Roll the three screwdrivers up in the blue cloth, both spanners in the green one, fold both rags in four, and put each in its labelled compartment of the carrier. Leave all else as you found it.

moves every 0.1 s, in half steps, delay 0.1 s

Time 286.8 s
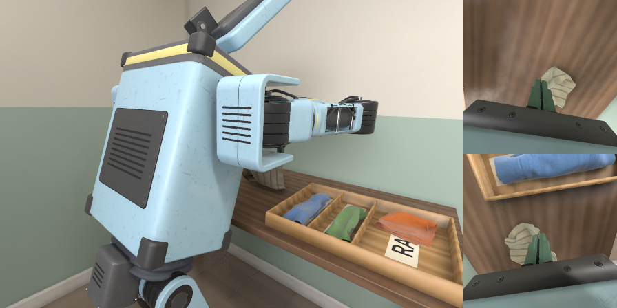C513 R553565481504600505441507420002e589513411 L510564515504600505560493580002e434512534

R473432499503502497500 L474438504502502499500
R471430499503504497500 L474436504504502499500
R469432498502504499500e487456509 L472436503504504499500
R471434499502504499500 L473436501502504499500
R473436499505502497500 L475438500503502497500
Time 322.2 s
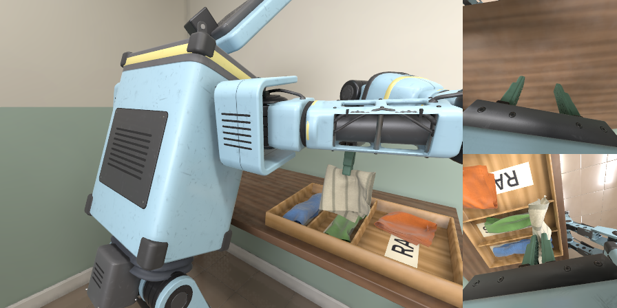C513 R583552398500600501435500424008e588512322 L474558528501600500451501587060e398518530

R532500434
R533500438
R532500442
R531504444e462516463
R531508444
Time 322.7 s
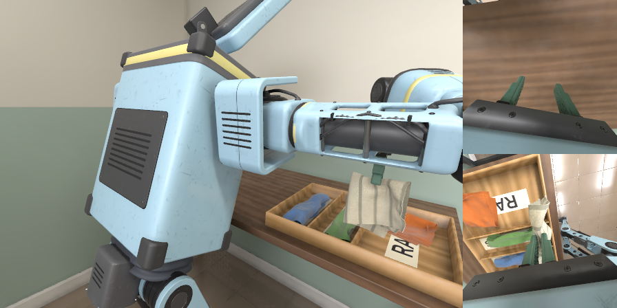C513 R592552380499600501435500424008e575514307 L474558528501600500451501587060e398518530

R531514446
R530520450498500499500
R523522460
R517526474
R511534488
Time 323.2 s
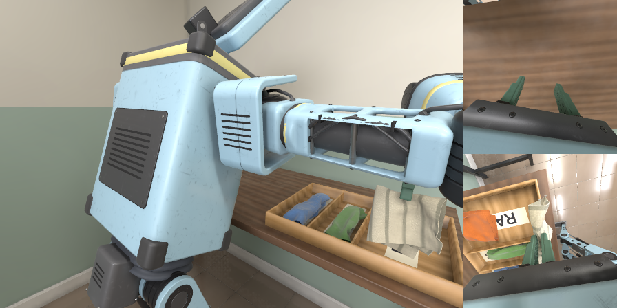C513 R600556366499600500435500424008e566517299 L474558528500600500451501587060e398518530

R508540500
R508544508
R513544514
R520542520
R524536527
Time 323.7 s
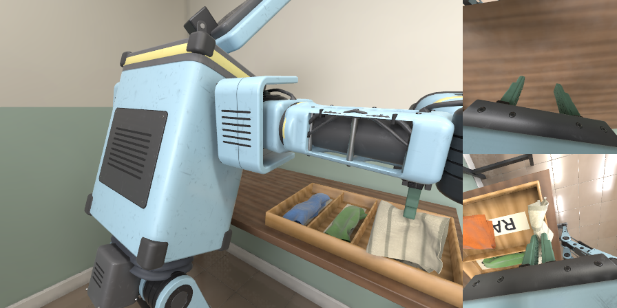C513 R603567366500600500435500424008e566516299 L474558528500600500451501587060e398518530

R527532532
R527530532
R525530529
R522530526
R521530524
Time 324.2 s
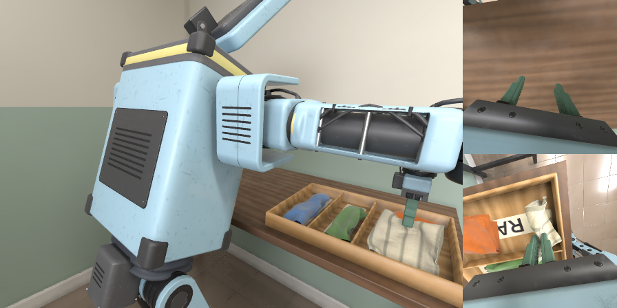C513 R610576374499600500435500424008e575515307 L474558528500600500451500587060e398518530

R519530522
R519530522
R517530521
R517530521
R519532522
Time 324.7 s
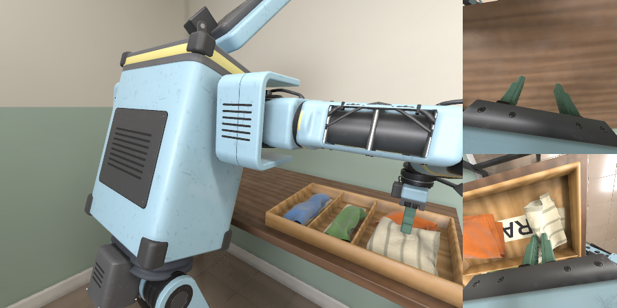C513 R616584381499600500435500424008e581515313 L474558528500600500451500587060e398518530

R521534524
R523536525
R522538526
R522538526
R517530521
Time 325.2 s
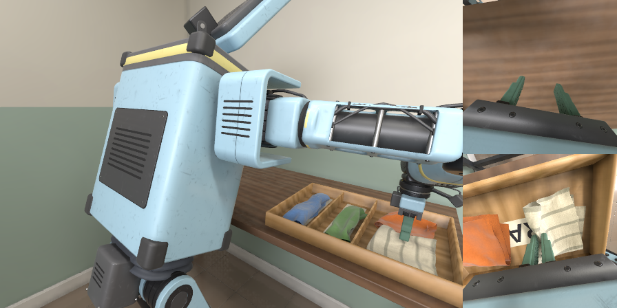C513 R622594387499600500435500424008e588517322 L474558528500600500451500587060e398518530

R513520514
R507510506
hold
hold
hold
hold
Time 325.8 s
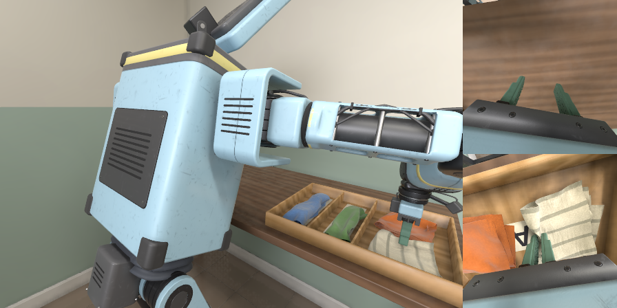C513 R625599391500600500435500424008e591518327 L474558528500600500451501587060e398518530

R499502502
R499504502500500500506
hold
R502504501500500500509
hold
R501502502500500500508
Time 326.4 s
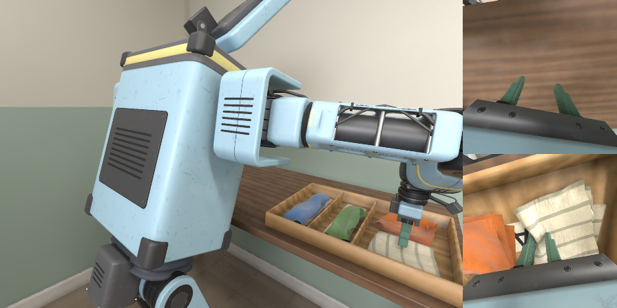C513 R625600391500600500435500424021e591518327 L474558528500600500451501587060e398518530

R503502503
R505502505
R510500511
R514500516
R518500519e512496524
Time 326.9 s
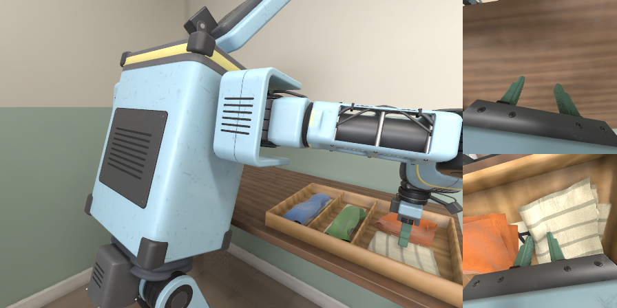C513 R627600393500600500435500424029e592518329 L474558528500600500451501587060e398518530

R516496519
R510488511
R501482502
R499470498
R495458495
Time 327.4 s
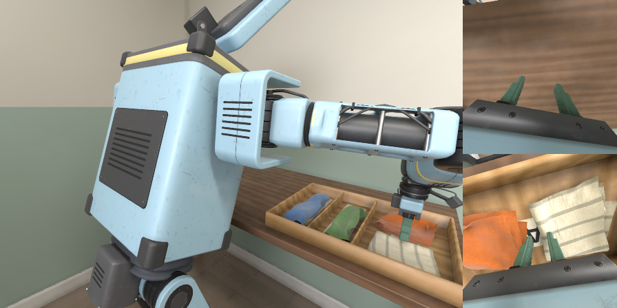C513 R629597396500600500435500424029e594518333 L474558528500600500451501587060e398518530

R477442484
R459430475
R452430471
R455442474
R474468483
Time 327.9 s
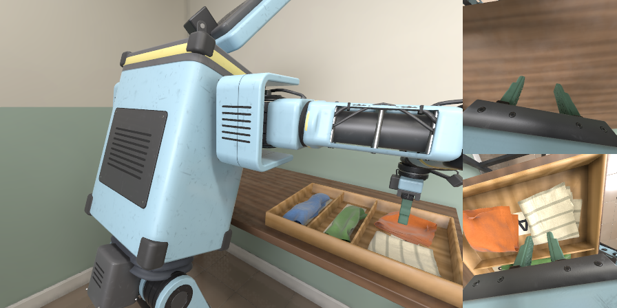C513 R620580390500600500435500424029e588515322 L474558528501600500451501587060e398518530

R491490494 L500500500
R500500500
hold
R501500498500502500504
R498502485500512500500
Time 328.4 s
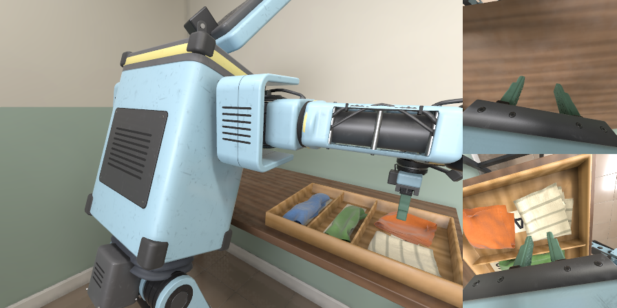C513 R618578389500600500435500424030e586515319 L474558528500600500451501587060e398518530

R497502472500522500500
R496504466500526500500
R496506466500528500505
R498508467500528500500
R498508468500528500500e481506478
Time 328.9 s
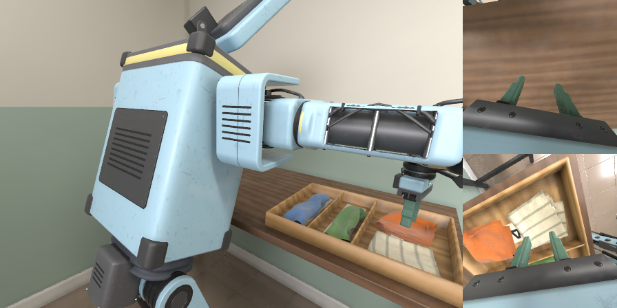C513 R617579381500600500420500440038e582515314 L474558528501600500451501587060e398518530

R497510470500528500500e484506481
R497512472500526500504e482504481
R498512475500526500500e486504482
R497516472498528499500
R499522473500528500500
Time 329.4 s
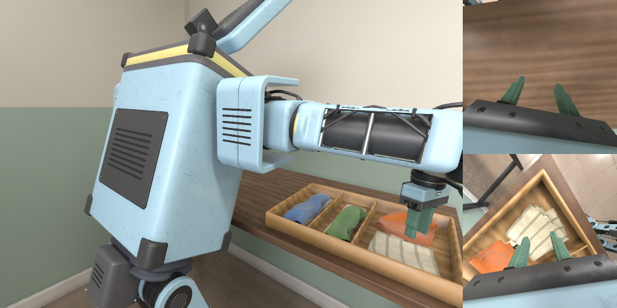C513 R617582373500600500407500463042e577516309 L474558528501600500451501587060e398519530

R499532473500526500504
R499542473500526500500
R498546475500528500500
R499538481500528500500
R499526487500524500500
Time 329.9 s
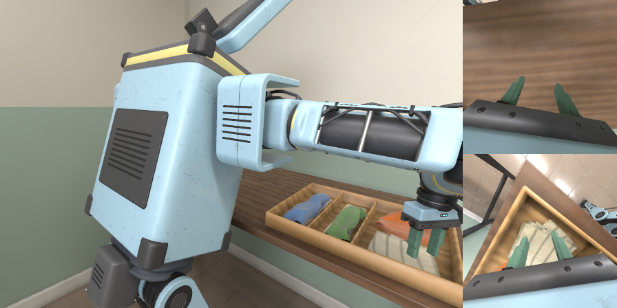C513 R616592366500600500401500489046e574516306 L474558528500600500451501587060e398518530

R500514494500514500500
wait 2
R499500502500500500500
hold
R500502500500500500504
R502514499
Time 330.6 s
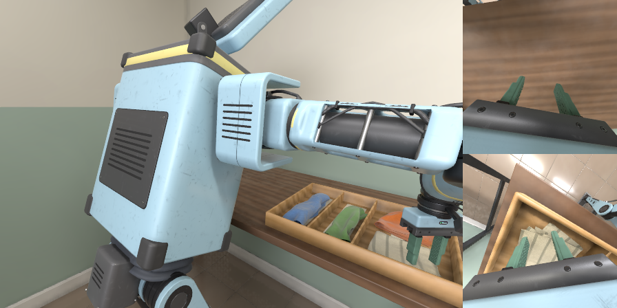C513 R616595365500600500400500498046e574516305 L474558528500600500451501587060e398518530

R502526499
R502526499500498500500
R502522499
R500518500
R500514500500500500503
